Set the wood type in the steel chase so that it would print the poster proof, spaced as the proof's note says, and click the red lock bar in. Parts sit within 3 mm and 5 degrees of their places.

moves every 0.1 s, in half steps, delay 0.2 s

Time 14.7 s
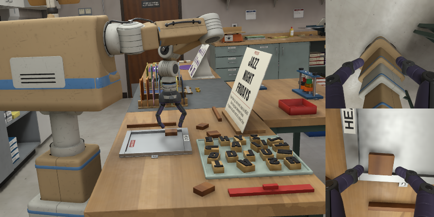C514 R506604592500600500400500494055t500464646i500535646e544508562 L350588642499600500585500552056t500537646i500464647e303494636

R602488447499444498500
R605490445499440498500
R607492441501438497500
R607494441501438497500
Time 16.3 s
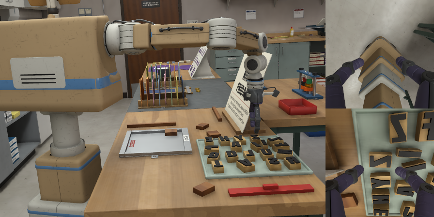C514 R581600555500600500494500400055t500463646i500535646e545513521 L350588642499600500585500552056t500537646i500464647e303494636

hold
hold
hold
hold
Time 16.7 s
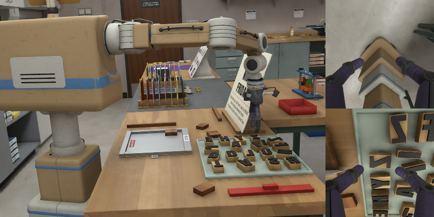C514 R581601556500600500494500400055t500463646i500535646e545513521 L350588642499600500585500552056t500537646i500464647e304494636

hold
R497496499
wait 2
R499514498
R501534494
R502540496
R501536497
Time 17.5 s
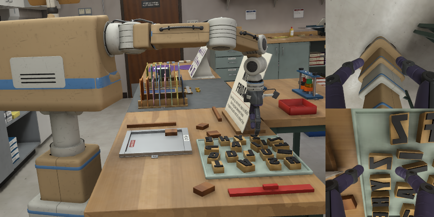C514 R581603556500600500494500400055t500463646i500535646e545513522 L350588642499600500585500552056t500537646i500464647e303494636

R496520498
R496504498
hold
hold
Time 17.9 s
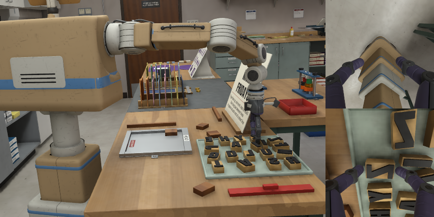C514 R581610555500600500494500400055t500463646i500535646e545514524 L350588642499600500585500552056t500537646i500464647e303494636

Rt500505500i500495500
hold
Rt500505500
Rt500505500i500499500
Rt500504499i500494499
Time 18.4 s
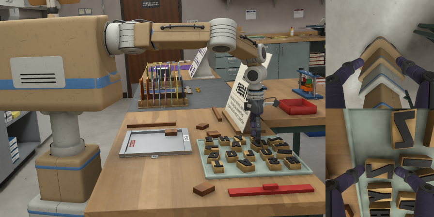C514 R581610555500600500494500400049t500467646i500533646e545514524 L350588642499600500585500552056t500537646i500464647e303494636

Rt500507498i500488497
R499492498t500510497i500481495
R497472499i500482496
R493454500500502500500t500511497
R472454509500514500500
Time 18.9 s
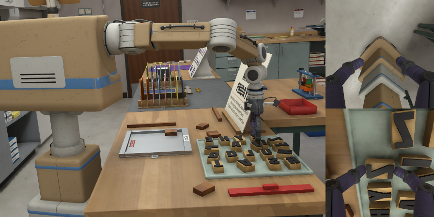C514 R581608555500600500494500400045t500469646i500531646e545513523 L351588642499600500585500552056t500537646i500464647e303494636

R448466519500528500500
R417478530500546500500t500511498
R391488539500560500500
R374492545501570502500
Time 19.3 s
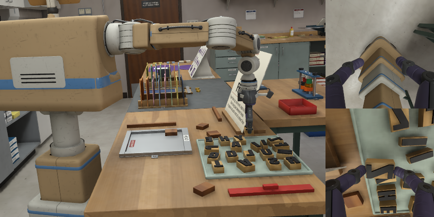C514 R574601558501600500480500402045t500469645i500531646e544512519 L350588642499600500585500552056t500537646i500464647e303494636

R367494547501574502500
R366496548499576503500
R366500548501574504500
R366502548501574504500
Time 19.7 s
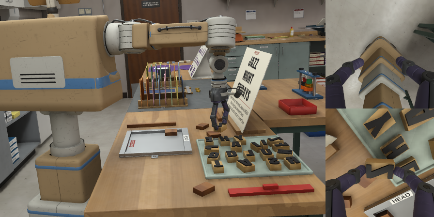C514 R544600569502600500429501430045t500469646i500531646e544512520 L350588642499600500585500552056t500537646i500464647e304494636

R366504548501574502500
R375506544501568502500
R391506539499560503500
R414504530499548503500e492512609
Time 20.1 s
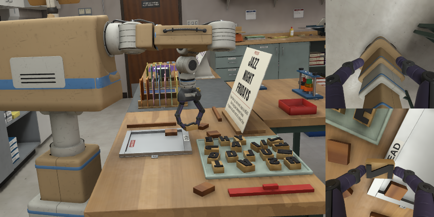C514 R516601579502600500403502475045t500469646i500531646e547517541 L350588642499600500585500552056t500537646i500464647e304494636

R444504517499532503500e489500576
R471500508501518502500
hold
hold
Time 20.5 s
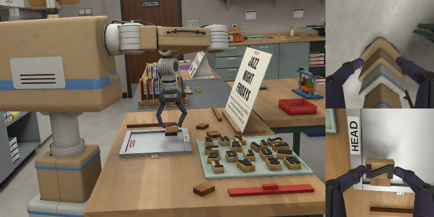C514 R503602583501600500400501501045t500469646i500531646e545518558 L350588642499600500585500552056t500537646i500464647e303494636

hold
hold
hold
R499498498
hold
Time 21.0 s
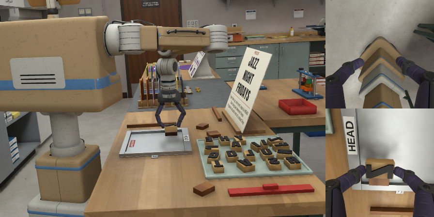C514 R503602583500600500400500501045t500469646i500531646e545518558 L350588642499600500585500552056t500537646i500464647e303494636

R501498497
hold
R499498498
hold
R499508498
R499526498e497506507
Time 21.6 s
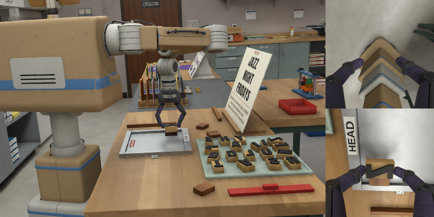C514 R503602583500600500400500501045t500469646i500531646e545518558 L350588642499600500585500552056t500537646i500464647e303494636

R497532499500498500500e496504512
R498526501e495502513
R499516503500500500500
R499510503
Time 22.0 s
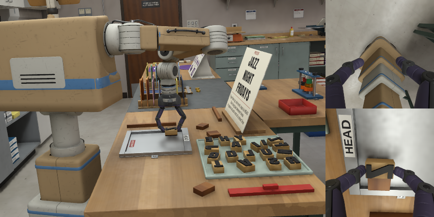C514 R503608583500600500400500501045t500469646i500531646e545520560 L350588642499600500585500552056t500537646i500464647e303494636

hold
hold
hold
Rt500506499i500491499
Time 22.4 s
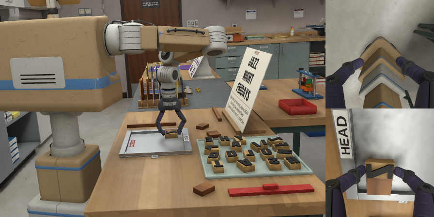C514 R503610584500600500400500501045t500469646i500531646e545520560 L350588642499600500585500552056t500537646i500464647e303494636

Rt500500499i500499500
Rt500498500i500502500
Rt500496500i500504500
hold
R499498498
hold
Rt500499500
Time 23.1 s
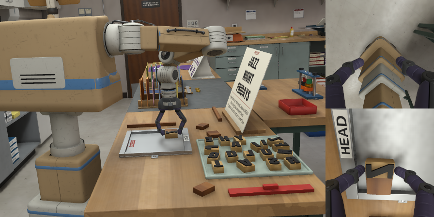C514 R503610584500600500400500501054t500464646i500535646e545520560 L350588642499600500585500552056t500537646i500464647e303494636

R499488498i500501500e502486503
R499468498e500468507
R510456493e505460489
R531458486e511466456
R560468474500498500500e514482415
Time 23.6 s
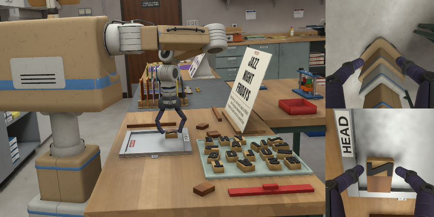C514 R503606584500600500400500501055t500464646i500535646e545515559 L350588642499600500585500552056t500537646i500464647e303494636

R584480464500496500500
R600490455500496500500
R610490451499496498500
R616490450499496498500
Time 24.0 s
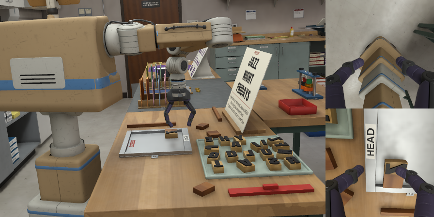C514 R515601580500600500400500500055t500464646i500536646e548513543 L350588642499600500585500552056t500537646i500464647e303494636

R614492451499496498500e484506426
R616494450499496498500e485490447
R615494453501496497500e490484468
R615496453499496496500
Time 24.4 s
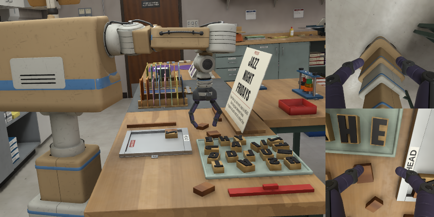C514 R540599570499600500400499497055t500464646i500536646e544516520 L350588642499600500585500552056t500537646i500464647e303494636

R617498451499496496500
R617498451499494496500
R614498454
R611500453498496497500
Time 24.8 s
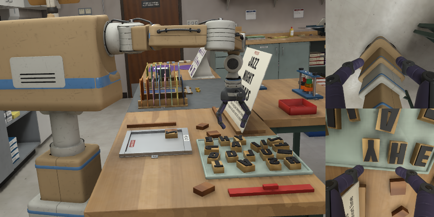C514 R568599558499600500400499494055t500464646i500536646e543513516 L350588642499600500585500552056t500537646i500464647e304494636

R599502461498496497500
R584502467
R559502477498498497500
R534498486
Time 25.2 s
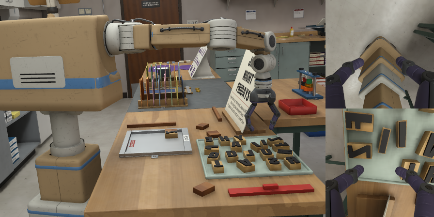C514 R589600550499600500400499491055t500464646i500536646e546513525 L350588642499600500585500552056t500537646i500464647e303494636

R515496497
hold
hold
hold
